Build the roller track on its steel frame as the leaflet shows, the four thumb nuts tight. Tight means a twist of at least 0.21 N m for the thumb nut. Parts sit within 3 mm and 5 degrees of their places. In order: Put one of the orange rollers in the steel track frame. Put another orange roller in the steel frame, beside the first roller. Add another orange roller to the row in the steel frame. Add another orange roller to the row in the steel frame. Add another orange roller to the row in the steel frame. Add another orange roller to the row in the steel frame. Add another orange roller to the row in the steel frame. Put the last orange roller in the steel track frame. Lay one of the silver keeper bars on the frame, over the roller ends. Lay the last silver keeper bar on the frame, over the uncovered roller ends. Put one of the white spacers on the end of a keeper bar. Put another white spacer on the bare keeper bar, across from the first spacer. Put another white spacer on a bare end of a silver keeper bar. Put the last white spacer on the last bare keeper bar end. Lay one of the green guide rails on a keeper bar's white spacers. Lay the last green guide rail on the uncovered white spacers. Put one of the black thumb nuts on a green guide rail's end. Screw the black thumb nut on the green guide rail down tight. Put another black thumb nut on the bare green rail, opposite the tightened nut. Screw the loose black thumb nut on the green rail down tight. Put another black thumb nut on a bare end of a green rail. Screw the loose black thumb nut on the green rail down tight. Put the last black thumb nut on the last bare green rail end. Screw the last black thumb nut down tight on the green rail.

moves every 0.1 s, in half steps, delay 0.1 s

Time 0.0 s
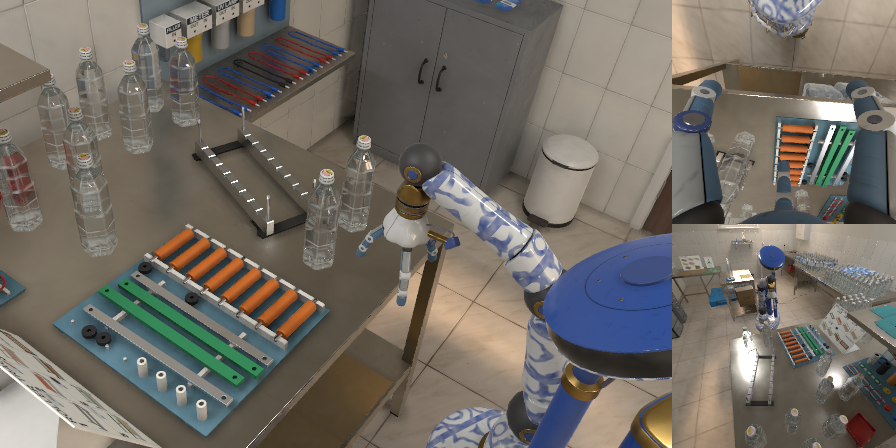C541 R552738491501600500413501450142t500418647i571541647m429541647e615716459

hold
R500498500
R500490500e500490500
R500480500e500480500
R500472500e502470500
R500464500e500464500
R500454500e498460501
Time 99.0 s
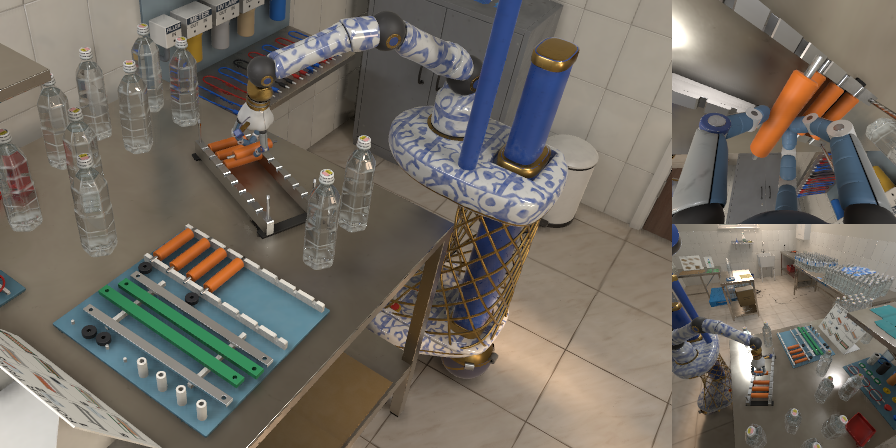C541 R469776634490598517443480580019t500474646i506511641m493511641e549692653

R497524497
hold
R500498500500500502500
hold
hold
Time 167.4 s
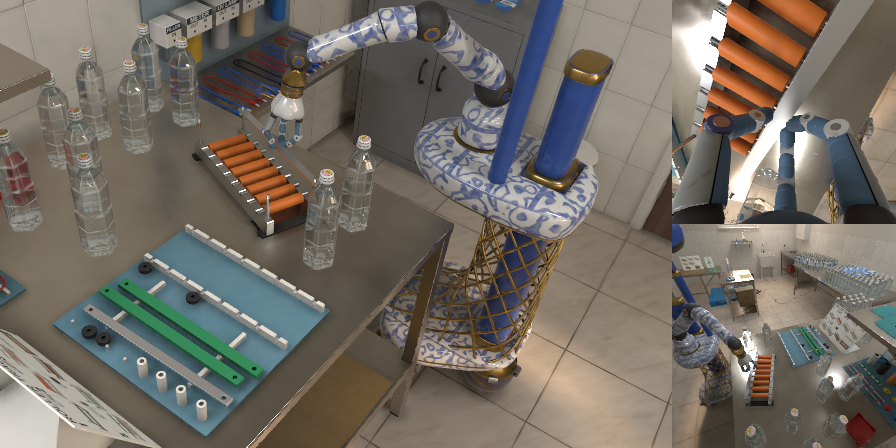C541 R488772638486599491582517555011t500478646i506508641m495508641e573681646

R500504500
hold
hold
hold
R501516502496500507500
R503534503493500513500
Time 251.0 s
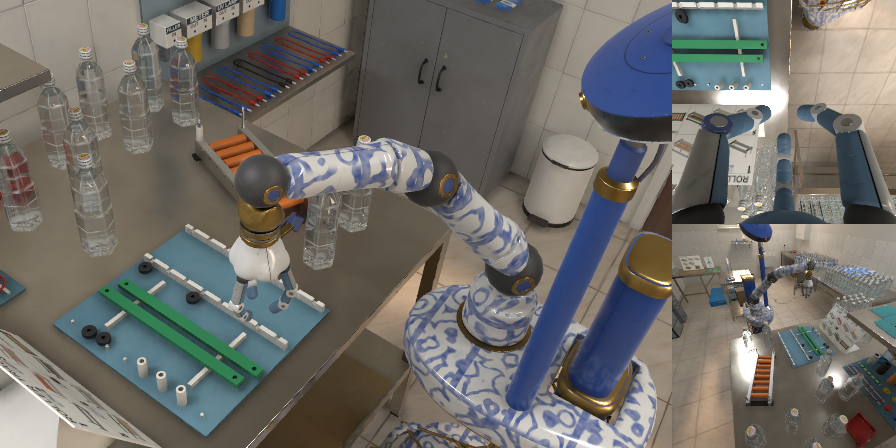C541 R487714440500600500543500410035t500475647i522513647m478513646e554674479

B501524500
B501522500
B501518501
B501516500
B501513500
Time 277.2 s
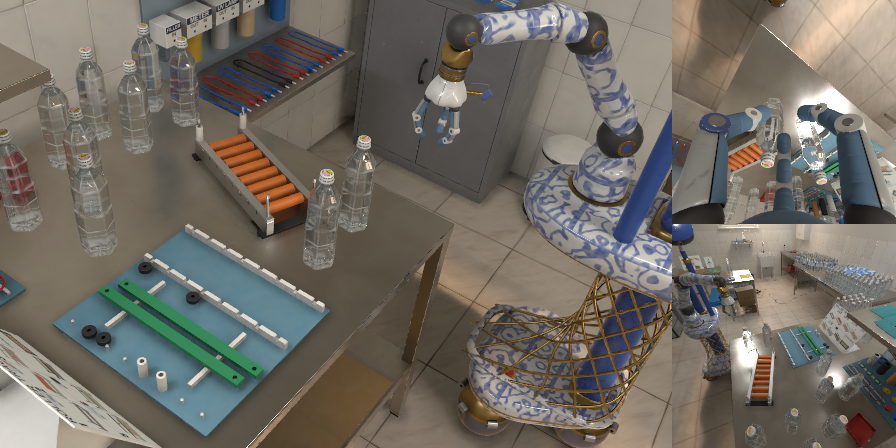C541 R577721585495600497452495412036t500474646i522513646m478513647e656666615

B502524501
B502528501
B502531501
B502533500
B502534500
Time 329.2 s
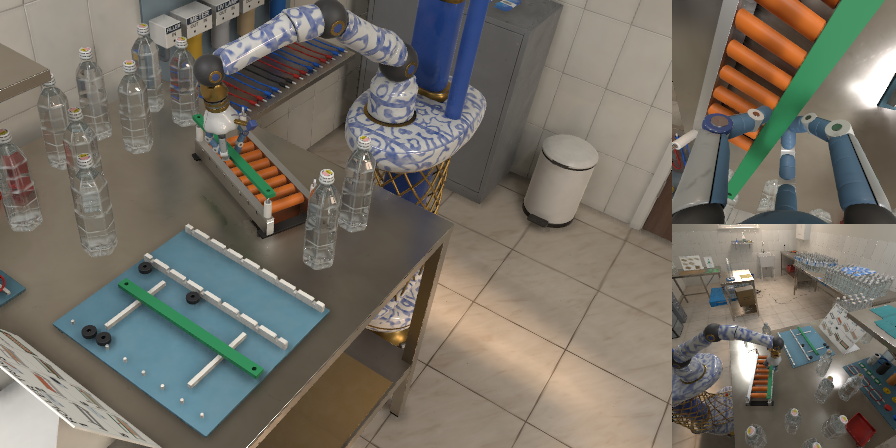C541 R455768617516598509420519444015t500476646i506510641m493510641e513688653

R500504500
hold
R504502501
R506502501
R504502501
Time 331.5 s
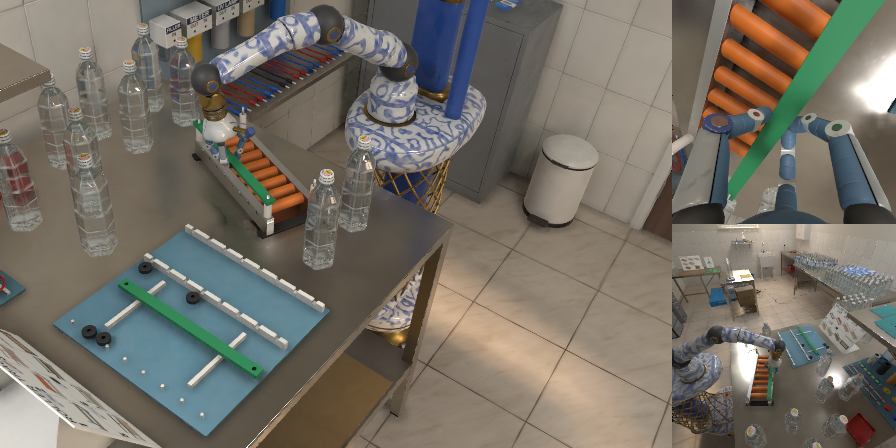C541 R456773617519597512420522444015t500476646i506510641m494510641e511692652

hold
hold
R500502500t500512495i494493495m507493495
R500504500t500499500i499500500m501500500
Ri501500500m499500500
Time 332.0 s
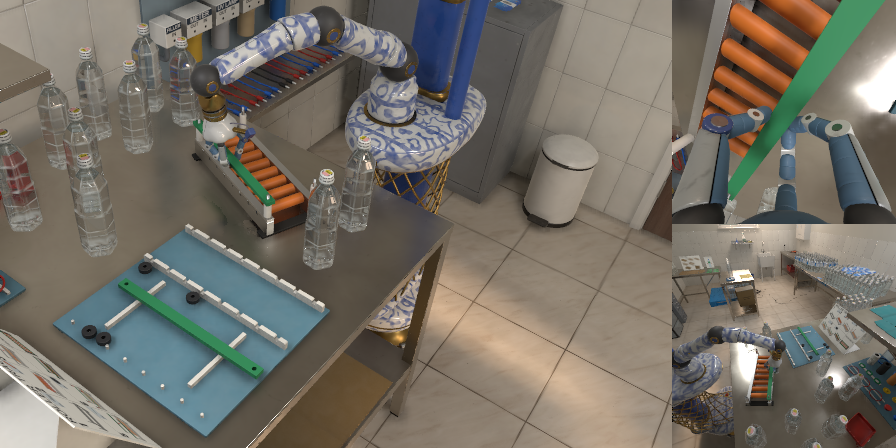C541 R455774617519597512420522444016t500476646i506510641m493510641e510692652

R500502500t500499499i501501500m498501500
R502500500t500499499i502501500m498501500
R502494500t500499499i503501500m497501500
R500478500t500492500i516506503m485505503
R500456500498498500500t500490501i523509505m479507505
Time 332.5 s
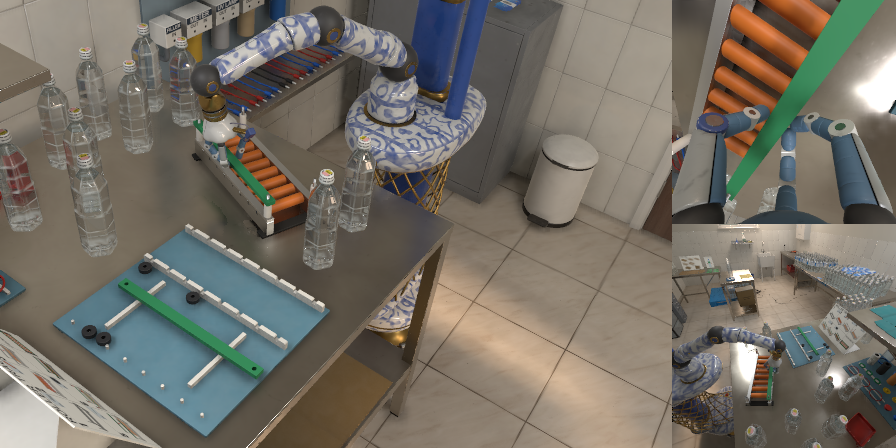C541 R456772617519597512420523444027t500471646i512513642m488513642e511692652

R505428497496490499500t500493501i519505504m483505504
R514402493494478499500t500499500i510502502
R529390485494470499500t500501500i503499501
R544386474492462500500m498500501
R561396464492456500500
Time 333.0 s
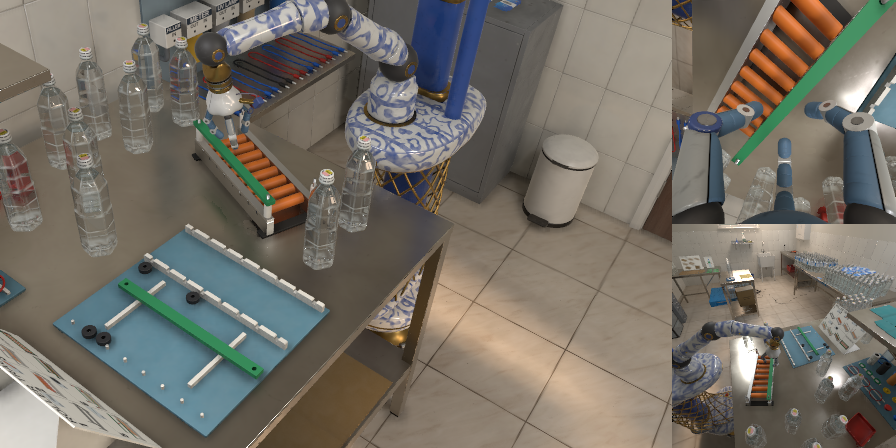C541 R460750614517598511431520430053t500465646i530518646m471518646e514685654

R575408457490454499500
R585420451490450499500
R592430447490446499500
R597442442490446499500
R600450439492446500500
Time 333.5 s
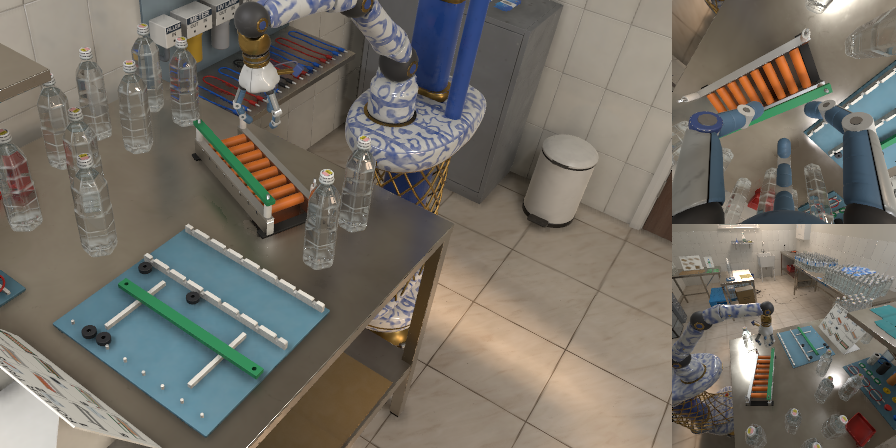C541 R480728601512599508470511405053t500465646i530517646m470518647e527674656

R603458437492448500500
R603466437491450502500
R605472436491452502500
R607478434494454500500
R603484437494462500500
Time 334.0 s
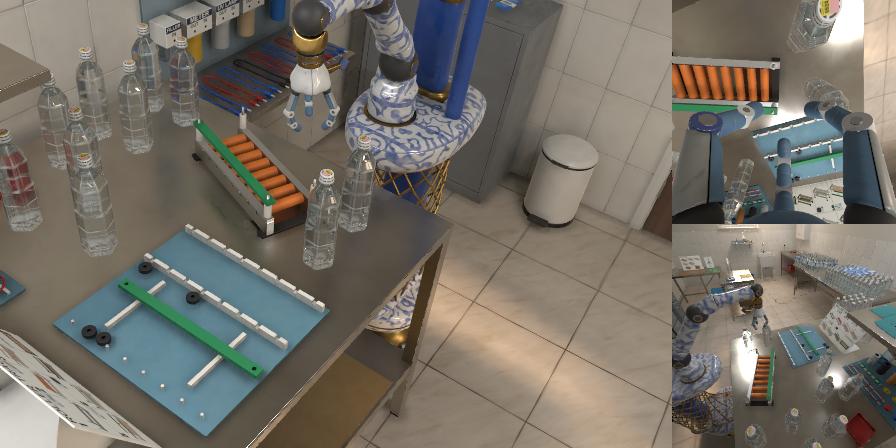C541 R511717582507600505521503402053t500465646i530517646m470518647e541670651

R595488442496468501500
R573492457496478501500
R547498471498488500500
R524498486
R507500496
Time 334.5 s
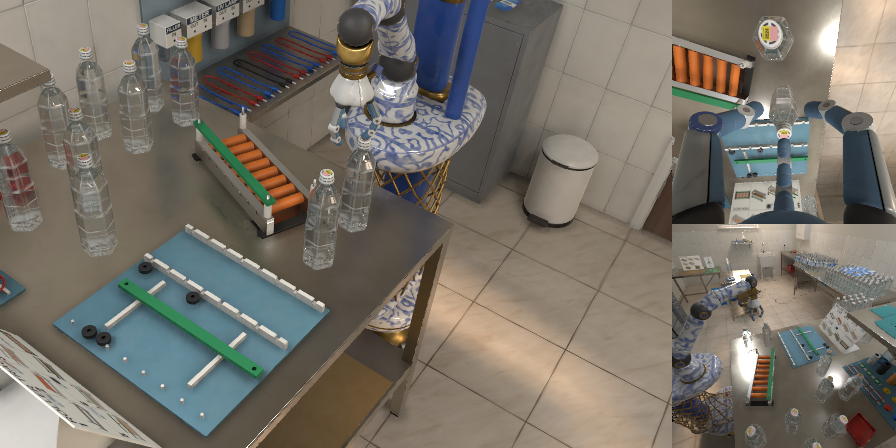C541 R527716571505600504538502407053t500465646i530517646m470518647e546672645

hold
hold
hold
B500501500
B499504498
B498508496
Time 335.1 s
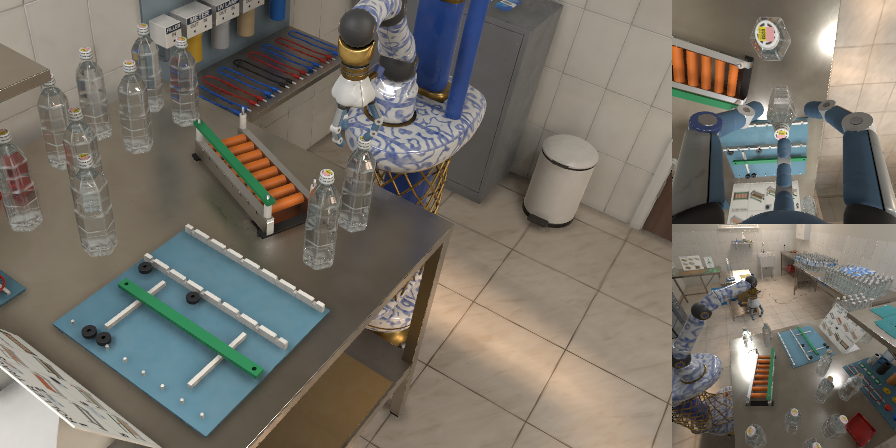C541 R528716571505600504538501407053t500465646i530517646m470518647e547673645

B497511495
B496514493
B495518491
B495521490
B494523489
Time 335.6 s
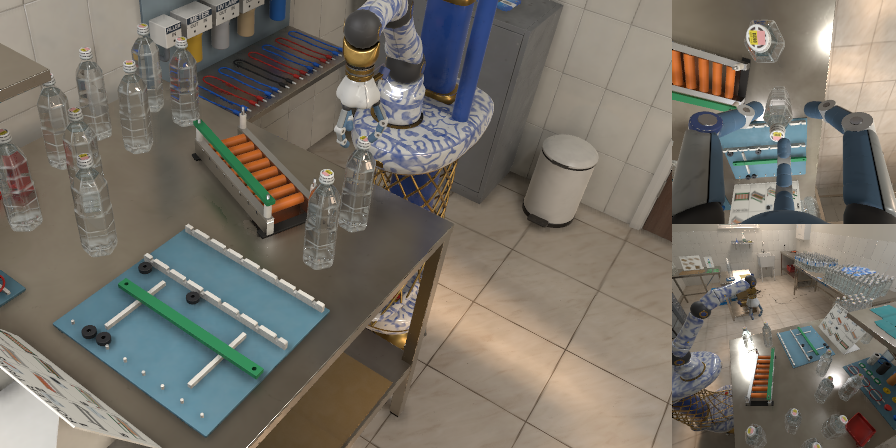C541 R531716570506600503535501406053t500465646i530517646m470518647e553673642

B493526487
B493529486
B492532485
R500500498500498500500 B491534484
B491537482
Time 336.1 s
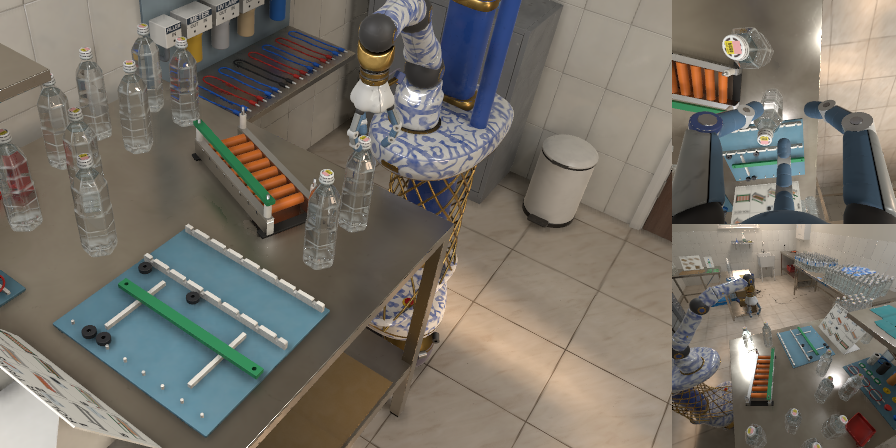C541 R538716566506600503531501405053t500465646i530517646m470518647e562673639

R502500500 B491539481
B490540481
B489542480
B489544479
B489545478
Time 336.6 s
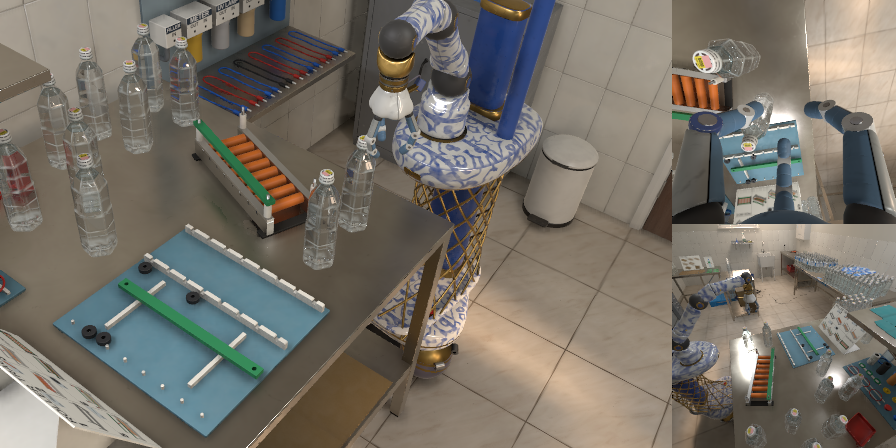C541 R548716562506600503525501403053t500465646i530517646m470518647e578673632

B489546477
B488548477
B488548477
B488549477
B488548477
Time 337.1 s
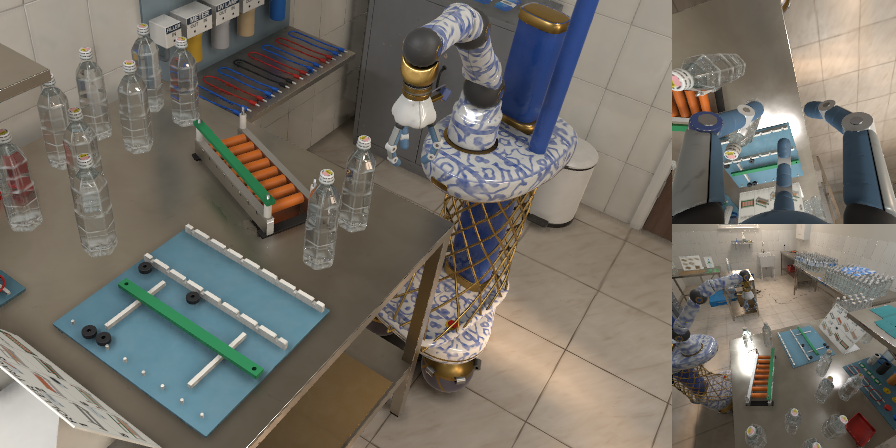C541 R561716554506600502516501401053t500465646i530517646m470518647e598673620

B488549476
B488549476
B488549477
B489547478
B489546478
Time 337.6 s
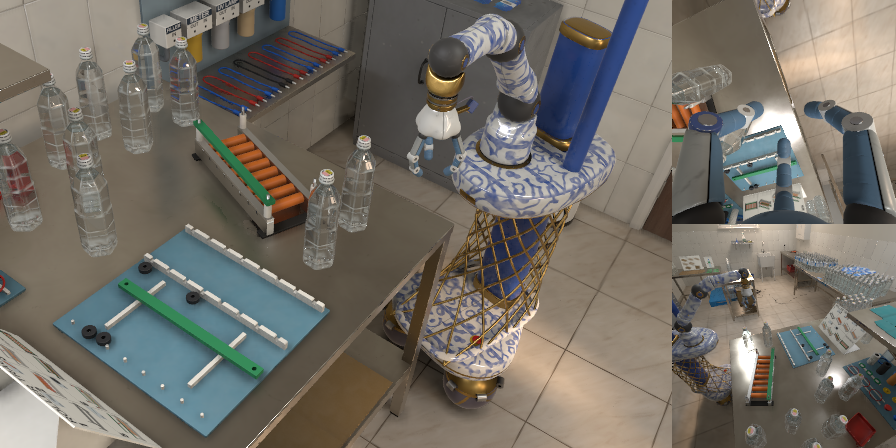C541 R572716546506600502507501400053t500465646i530517646m470518647e615673608

B489545478
B489545478
B489543479
B490541480
B491538482
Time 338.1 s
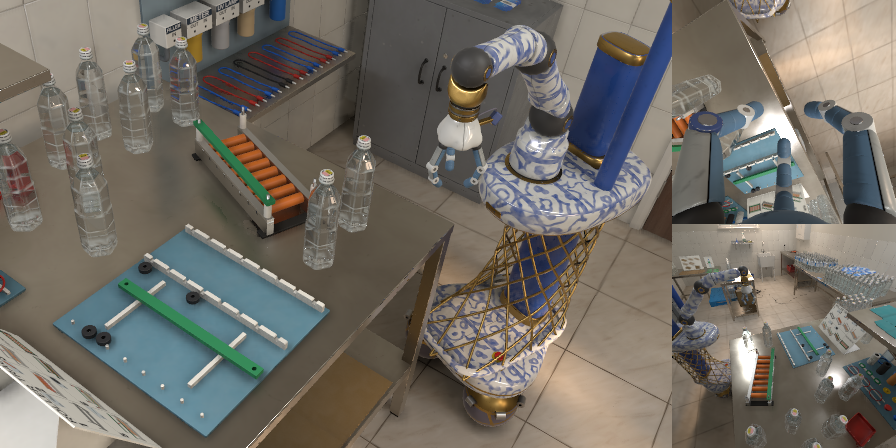C541 R581716538506600501500501400053t500465646i530517646m470518647e627673599

B491537482
B491534484
B491533485
B492529486
B494527487
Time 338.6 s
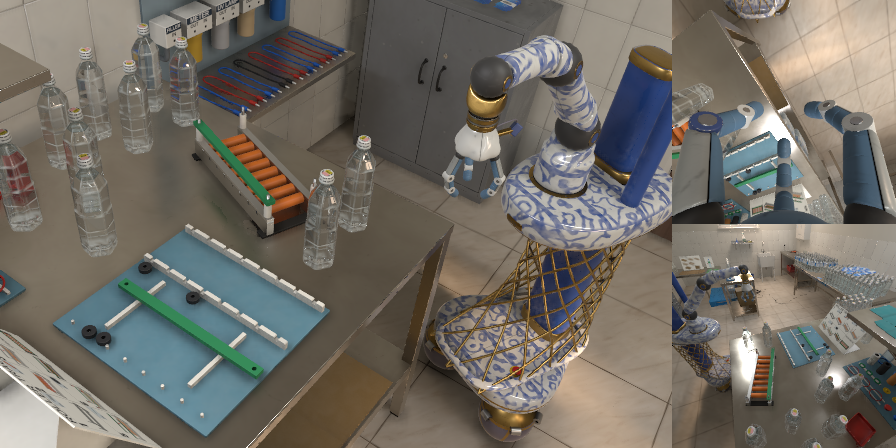C541 R588716531506600501494501400053t500465646i530517646m470518647e638673589

B494524488
B495521490
B495517492
B496514493
B497511494
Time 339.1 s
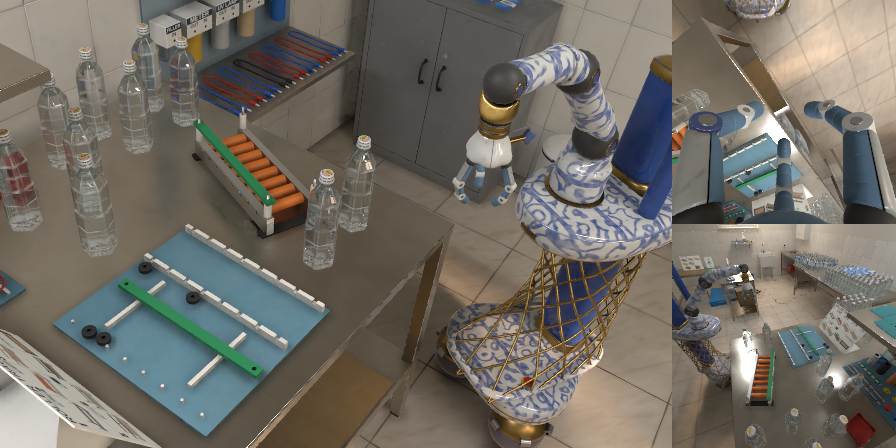C541 R593716526506600500489501401053t500465646i530517646m470518647e645673582

B498508496
B499505498
B500503499
B502504496
B505509491
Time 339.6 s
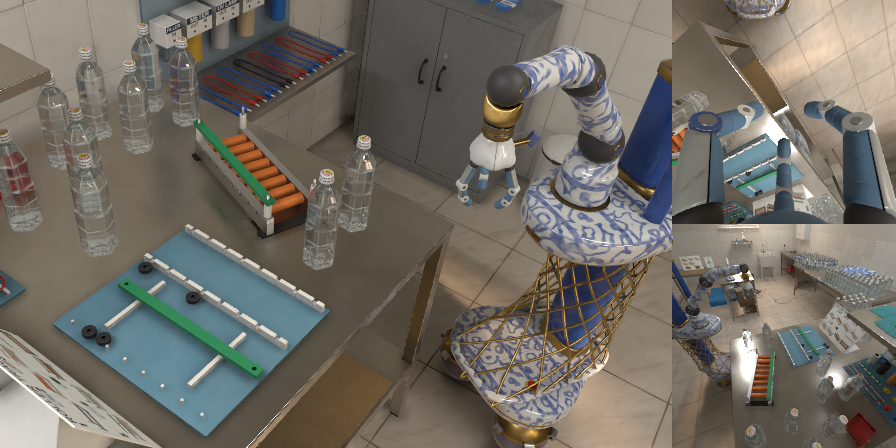C541 R594716524506600500488501401053t500465646i530517646m470518647e647673579

B508514486
B511520481
B514525476
B517530471
B520535466
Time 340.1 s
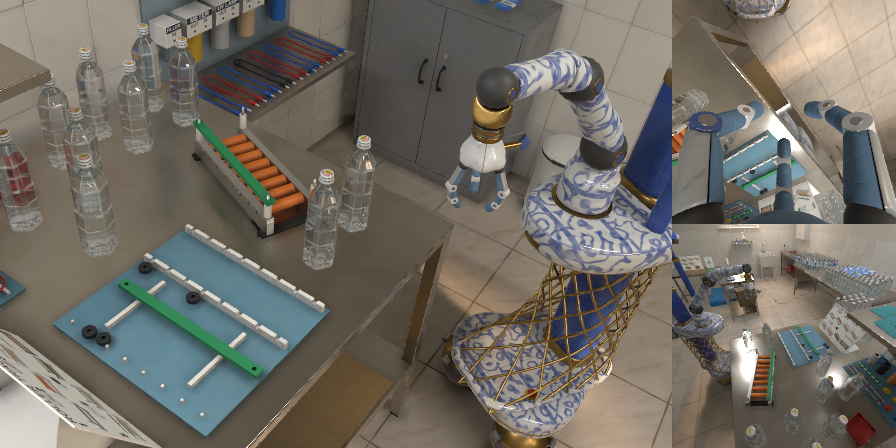C541 R588716521506600500482501402053t500465646i530517646m470518647e644673573

B523541461
B525544457
B528548453
B530552449
B532555446
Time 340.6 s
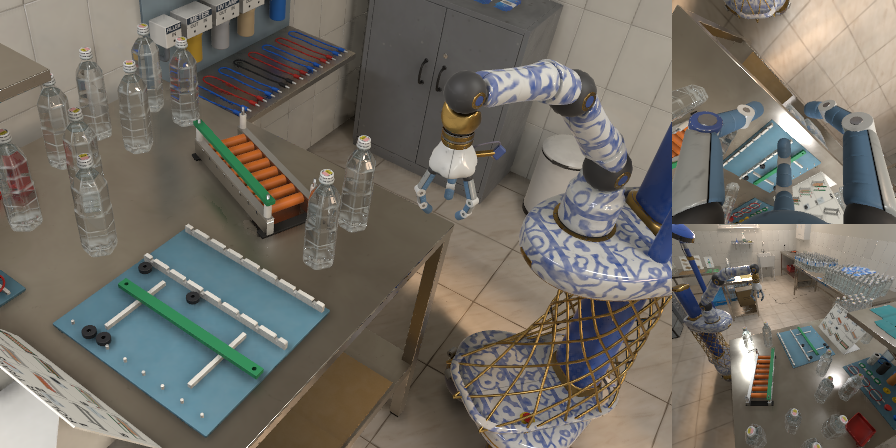C541 R572716514506600499468501405053t500465646i530517646m470518647e635673557

B534558443
B535560442
B536561440
B538563438
B538564438
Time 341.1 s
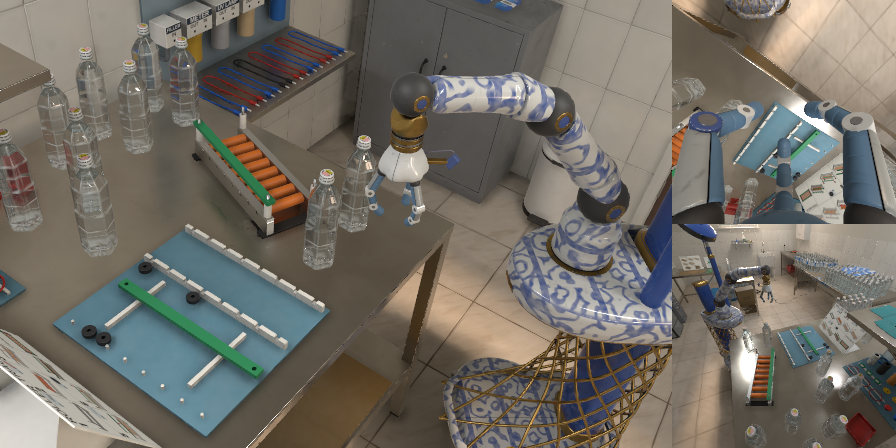C541 R547716509506600498449501414053t500465646i530517646m470518647e618673537

B539565437
B538563438
B538564437
B536561440
B536560441
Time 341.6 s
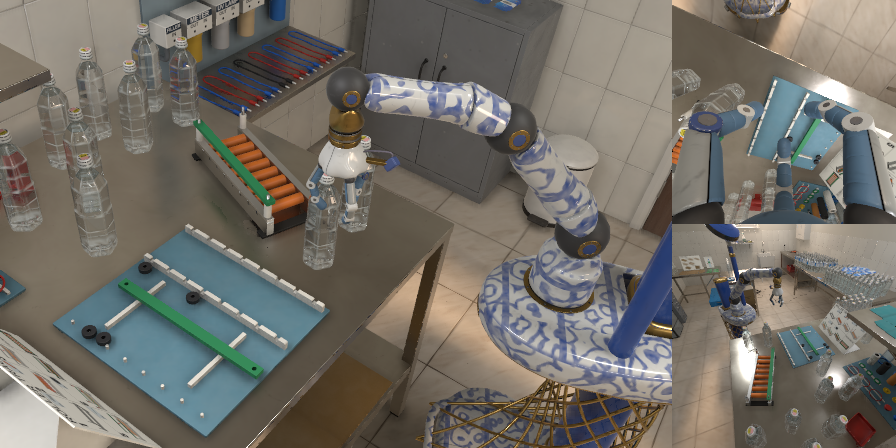C541 R519716509505600496430501428053t500465646i530517646m470518647e595673520

B535559442
B533557445
B531553448
B529550451
B527546455
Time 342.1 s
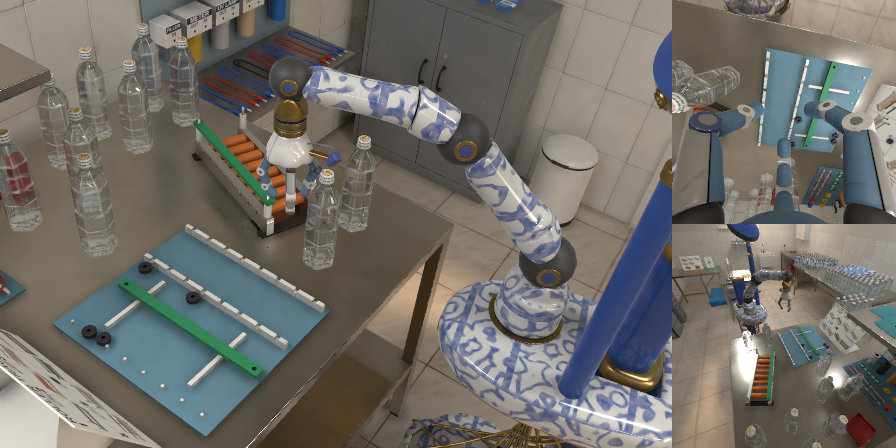C541 R493716515504600495416501446053t500465646i530517646m470518647e567673509

B524542460
B521537464
B518532469
B515527474
B512523478
